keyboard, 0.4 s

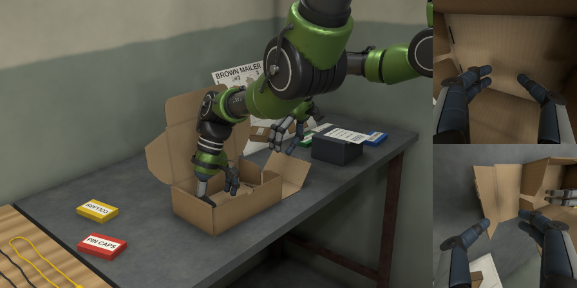R 157 486 1146, -42 87 -26, -63 -49 -61, 48, tips 0 -34 145, 12 30 146, -12 31 146. L -17 546 995, 18 95 27, -73 31 -61, 43, tips 0 30 146, 12 -30 147, -12 -30 147. Base. Camera 575, -2 38 93, 100 5 0

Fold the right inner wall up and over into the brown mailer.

R> d5 r17 w4 x12 thumb 0 1 -1 L> a1 z5
